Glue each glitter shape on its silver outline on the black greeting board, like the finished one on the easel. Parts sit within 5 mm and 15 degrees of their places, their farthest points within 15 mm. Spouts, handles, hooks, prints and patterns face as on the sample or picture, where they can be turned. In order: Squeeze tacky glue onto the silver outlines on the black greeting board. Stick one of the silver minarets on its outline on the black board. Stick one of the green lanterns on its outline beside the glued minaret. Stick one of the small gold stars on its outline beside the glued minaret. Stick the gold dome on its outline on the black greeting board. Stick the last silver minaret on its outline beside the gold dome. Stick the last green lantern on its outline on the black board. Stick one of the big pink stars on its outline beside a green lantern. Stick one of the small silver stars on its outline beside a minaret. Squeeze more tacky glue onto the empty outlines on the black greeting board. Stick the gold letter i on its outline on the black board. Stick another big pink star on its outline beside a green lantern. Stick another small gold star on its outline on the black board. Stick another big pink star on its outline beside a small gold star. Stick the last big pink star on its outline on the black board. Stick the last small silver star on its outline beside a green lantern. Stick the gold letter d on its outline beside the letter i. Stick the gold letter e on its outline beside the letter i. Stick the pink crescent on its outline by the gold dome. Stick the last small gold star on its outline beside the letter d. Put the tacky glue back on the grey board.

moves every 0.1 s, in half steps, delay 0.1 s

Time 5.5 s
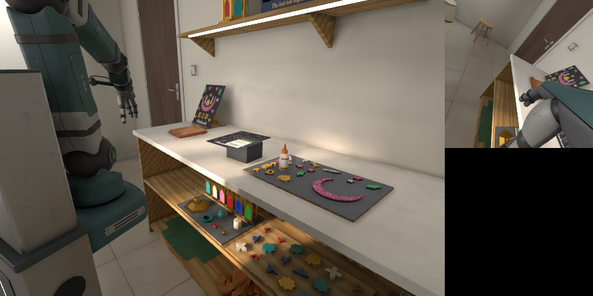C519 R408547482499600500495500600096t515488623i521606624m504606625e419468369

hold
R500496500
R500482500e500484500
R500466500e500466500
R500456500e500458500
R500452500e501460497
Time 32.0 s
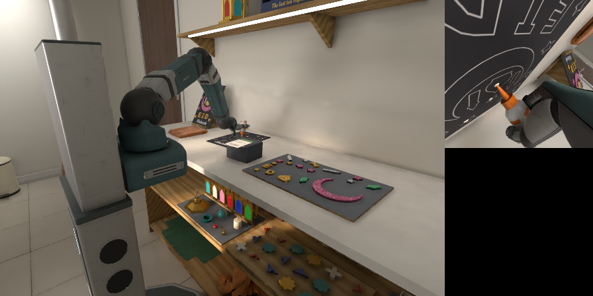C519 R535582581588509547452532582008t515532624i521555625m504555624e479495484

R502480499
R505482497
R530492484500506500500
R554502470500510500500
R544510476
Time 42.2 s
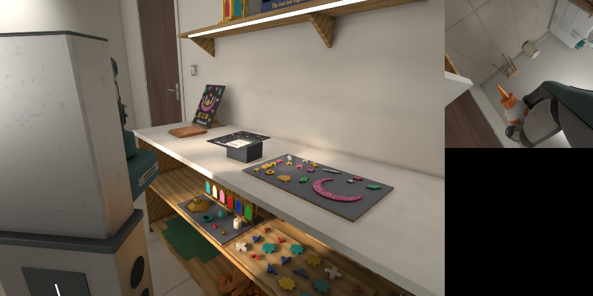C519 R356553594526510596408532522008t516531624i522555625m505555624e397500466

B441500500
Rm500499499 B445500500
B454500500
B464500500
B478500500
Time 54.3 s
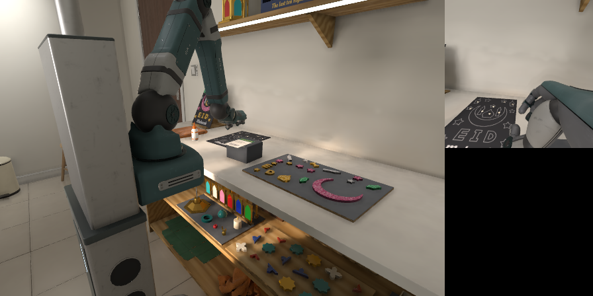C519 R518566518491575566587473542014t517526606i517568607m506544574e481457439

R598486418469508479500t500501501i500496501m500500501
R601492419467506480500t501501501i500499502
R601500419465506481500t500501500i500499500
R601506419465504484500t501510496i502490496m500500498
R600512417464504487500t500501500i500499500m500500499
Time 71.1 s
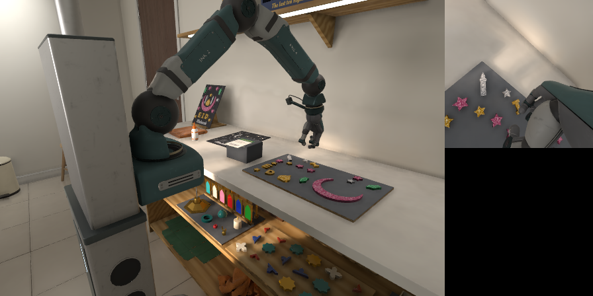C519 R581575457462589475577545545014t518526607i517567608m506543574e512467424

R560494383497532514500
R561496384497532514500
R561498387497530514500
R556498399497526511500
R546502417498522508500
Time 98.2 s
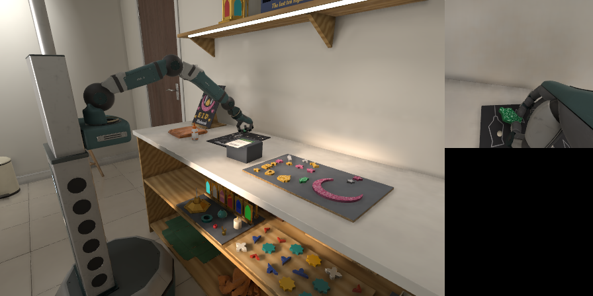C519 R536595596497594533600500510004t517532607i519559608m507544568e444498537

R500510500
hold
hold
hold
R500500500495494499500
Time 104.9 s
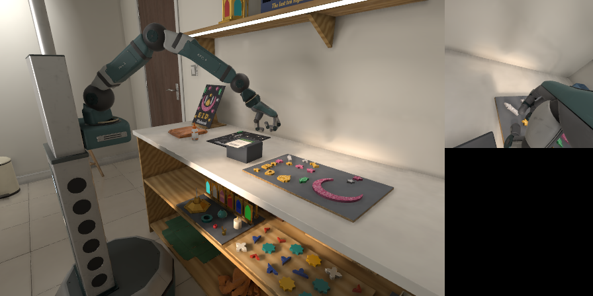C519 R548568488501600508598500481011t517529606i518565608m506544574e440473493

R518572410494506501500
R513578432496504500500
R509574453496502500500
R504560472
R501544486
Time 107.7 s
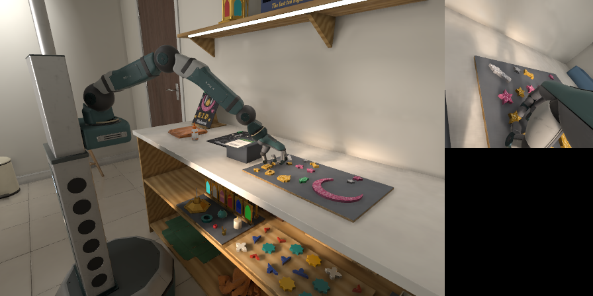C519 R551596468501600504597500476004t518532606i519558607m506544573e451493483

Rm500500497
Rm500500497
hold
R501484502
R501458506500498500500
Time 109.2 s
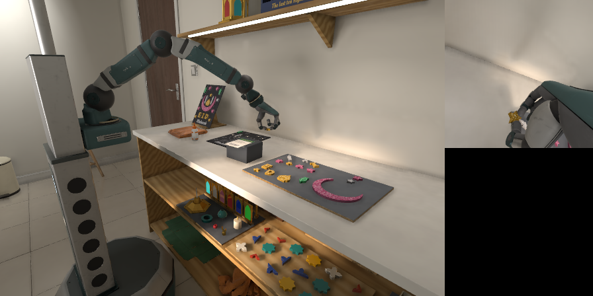C519 R552570509500600501600500502003t518533606i518559608m507544568e444479501

R485536623500478500500
R485538623500480500500
R483538624500480500500
R480538623500478500500
R478534623499478498500
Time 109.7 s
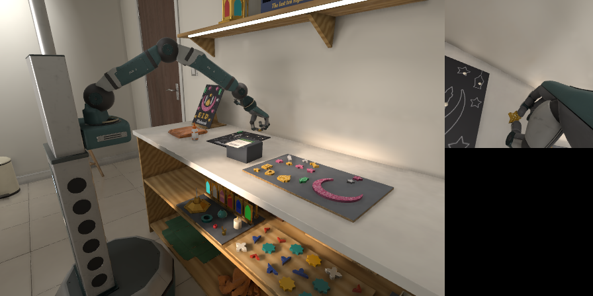C519 R548580542500600500597500523003t518533606i518559608m507544568e446484514

R472532621499478498500
R470528613500480500500
R470524597500484500500
R473524572500488500500
R482528544500492500500
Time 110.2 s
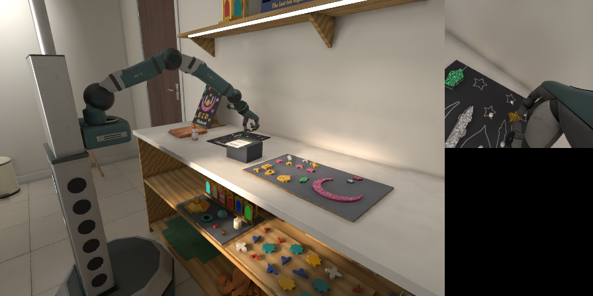C519 R541588572500600499591500541003t518533606i518559608m507544568e446492528

R490524522
R496512509
hold
hold
R500504500499498498500
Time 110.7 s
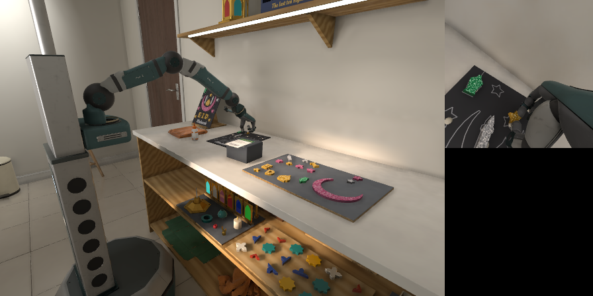C519 R539593579500600499590500544003t518533606i518559608m507544568e446495531

R500510500498496497500
R500514500
R500514500
R500512500498500501500
R500508500
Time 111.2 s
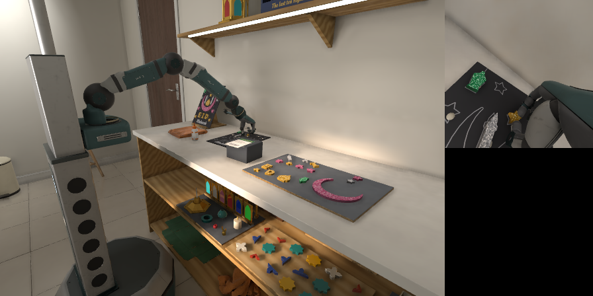C519 R539596579502600498589499546003t518533606i518559608m507544568e446496531

R500504500500500500500
hold
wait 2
Ri500499500
Rt500498500i500502500
Rt500495501i500505500
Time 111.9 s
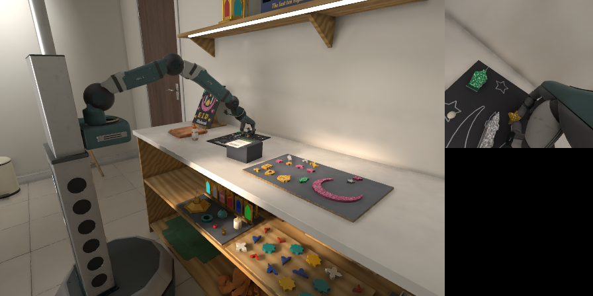C519 R539597579501600498589500546003t518533606i518559608m507544568e446497532

hold
Rt500498500i499504500m500500502
Rm500500504
Rm500500504
Rm500500504
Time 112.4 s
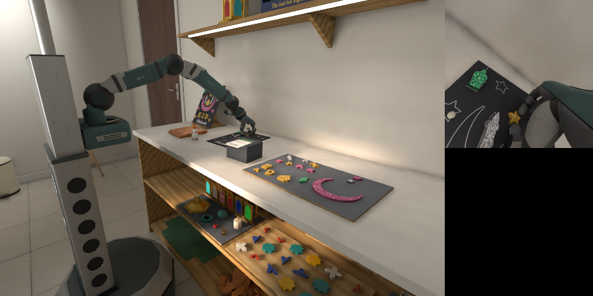C519 R539597579501600498589500546010t518529606i518564608m507544570e446497532

hold
hold
R500472493t499490501i499512500
R502446480500502500500t498489502
R506442440500508500500t498490502
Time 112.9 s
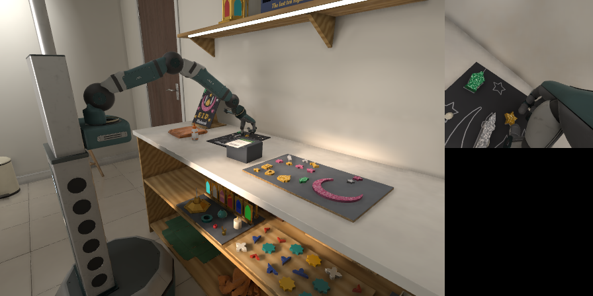C519 R539593577502600497589500545017t517524607i517570608m507544574e446495531

R511452405500514500500t498495500
R514458387500516500500t499498499
R513460381498516501500t500499499
R512464379498516501500
R514464380498518501500
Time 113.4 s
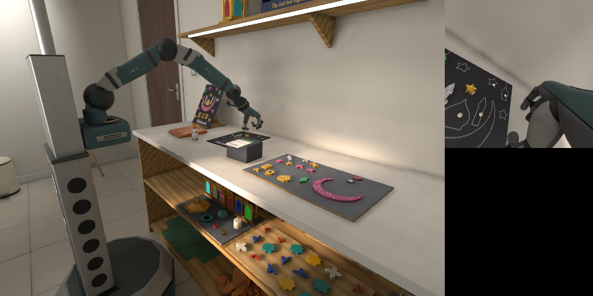C519 R542580551502600497594500533028t515517607i516577608m507544574e443482519

R514462380498518501500
R513464378497518499500
R513468378499518498500
R514472375498520501500
R513478373498520501500
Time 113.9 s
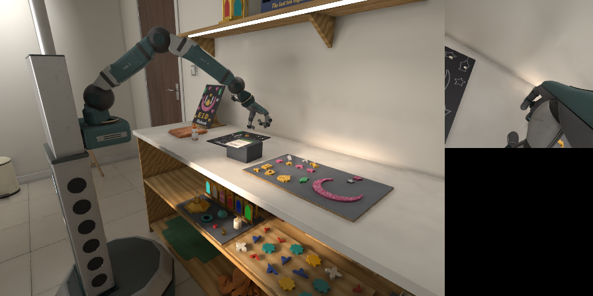C519 R545571518501600496599499516028t516517607i516577608m507544574e441475506

R513486373497518499500
R513496373497518499500
R515506372498520501500
R513516373498518501500
R512524376497518499500
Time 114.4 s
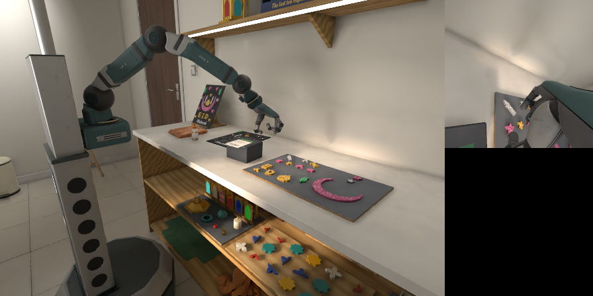C519 R549569484500600495600500498028t516517607i516577608m507544574e441475493

R512534379499518498500
R513544381497516499500
R512548383498516501500
R511550386500516500500
R510546399499512498500
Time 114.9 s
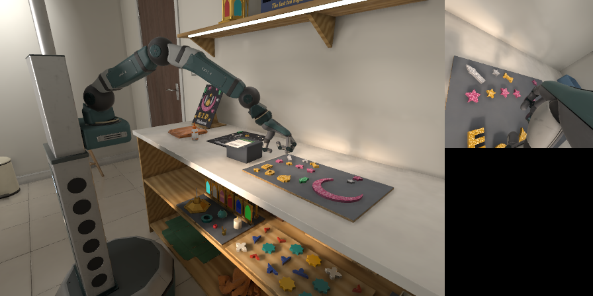C519 R552580452498600494598501482028t516517607i516577608m507544574e447487479

R506542417497510499500
R504538444
R502534468499504498500
R500520484
hold
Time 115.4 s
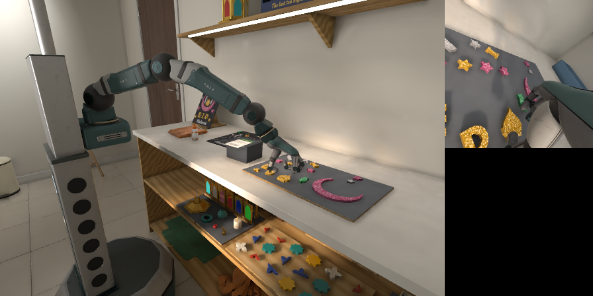C519 R554591436498600493597500475028t516517607i516577608m507544574e450500471

R500500500
hold
hold
R498506501
R498512501
R499516503
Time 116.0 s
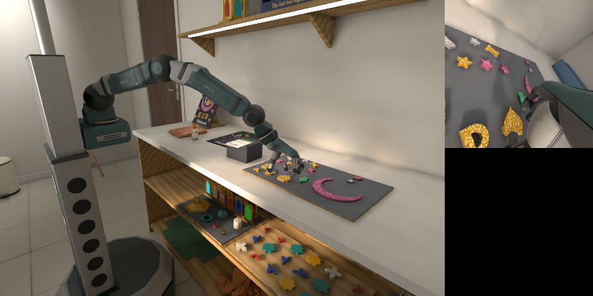C519 R554592436498600493597500475028t516517607i516577608m507544574e451501470

R499516503
R498514501
R500510500
hold
hold
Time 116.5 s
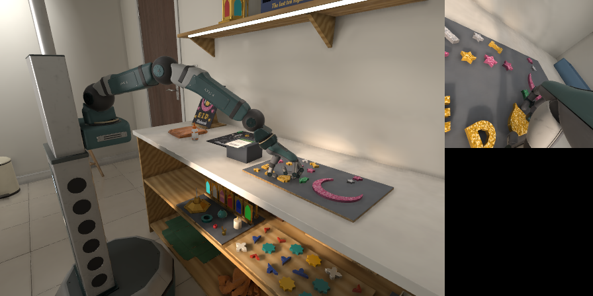C519 R553596436498600493597500475028t516517607i516577608m507544574e451503470

hold
Rt501506500i500495500
hold
Ri500495500
Rt500500499i500499500
Ri500498499m500500499
Rt500501499i501496499m500500497
hold
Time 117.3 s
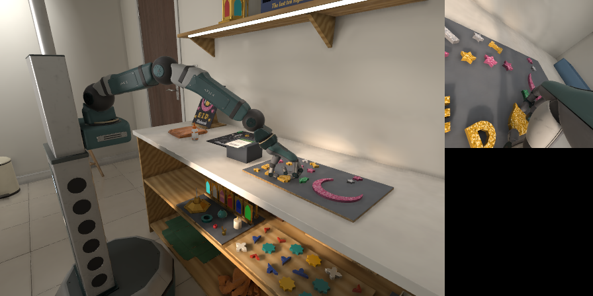C519 R554596436498600493597500475023t516520607i516573608m507544574e451503470

Rt501504499i501496499m500500497
Rm500500497
Ri500496499m500500497
Rt500504499m500500497
R499486505m500500497
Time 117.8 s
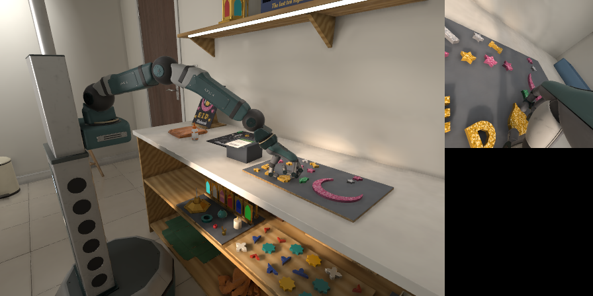C519 R553596436498600493597500475022t517521606i517572608m507544569e451503470

R497462511
R494440534502500499500m500500497
R486432566505500497500
R480432591508500498500
R480440603510498497500
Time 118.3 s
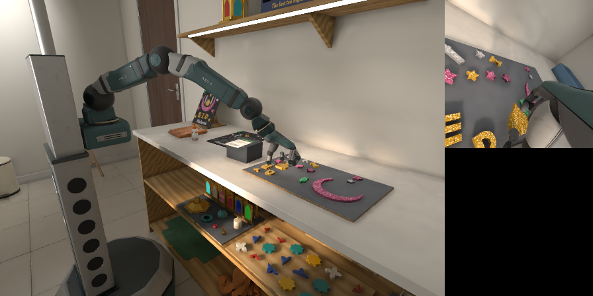C519 R552584444500600495597499475022t517521607i517572608m507544565e448492474

R480446607510498497500
R479452610510496497500
R479458613511496498500
R477464614511496498500
R478472616511494498500
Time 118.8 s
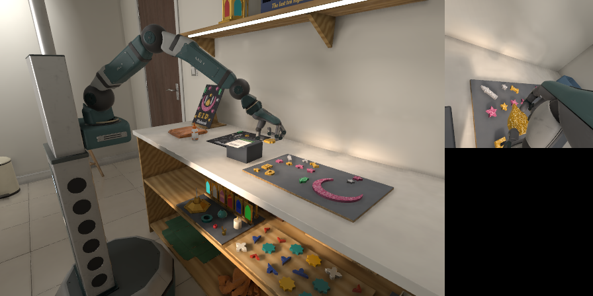C519 R546570473504600504597497477022t517521607i517572608m507544564e440474487

R477480618509492499500
R478490620509492499500
R478496620511492498500
R477504621511492498500
R477512621512492500500
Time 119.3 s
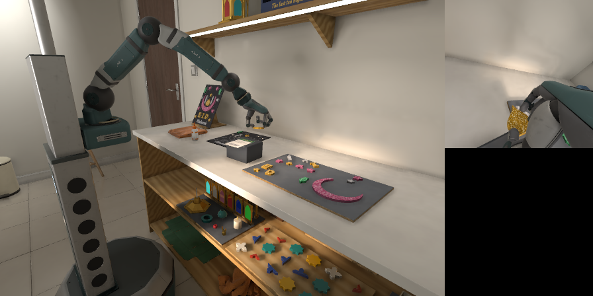C519 R540565505505599513599497484022t517521607i517572608m507544564e434467499

R477520621512492500500
R477526618512492500500
R476534617512492500500
R478540616512492500500
R478546611510494501500
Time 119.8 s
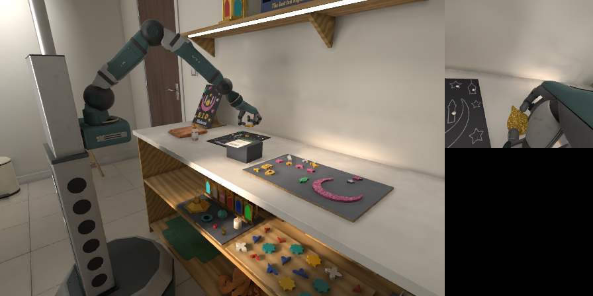C519 R534571537504597523600498491022t517521607i517572608m507544564e434468510

R477550609511494503500
R479550601510494501500
R482546587510496501500
R485540565507496500500
R490538541
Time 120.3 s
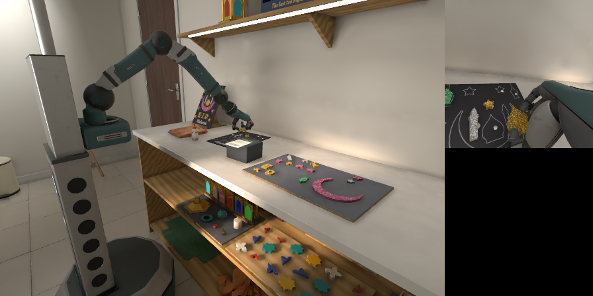C519 R528584565501595532600500496022t517521607i517572608m507544564e438476522

R494528522503500501500
hold
hold
hold
hold
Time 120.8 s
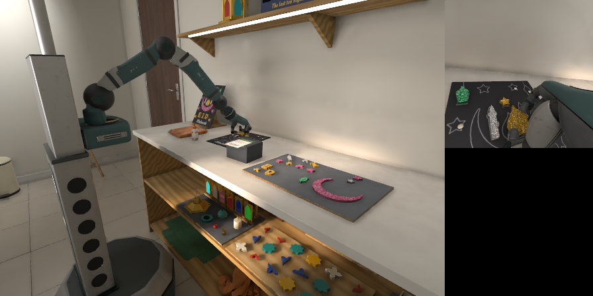C519 R527590571500594534600501497022t517521607i517572608m507544564e440480525

R504506502502502499500
R507510503503502498500
R504514502503502498500
R502516499
R500516500
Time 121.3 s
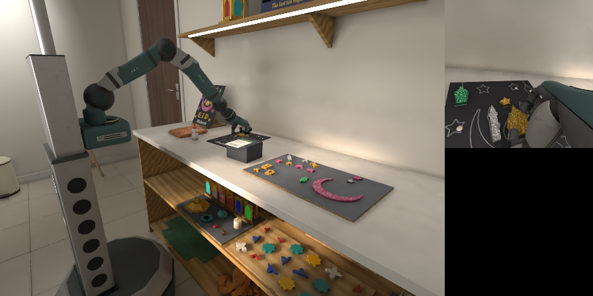C519 R528592571502593536600500496022t517521607i517572608m507544564e441482526

R500516500
R500514500
R500510500
hold
hold
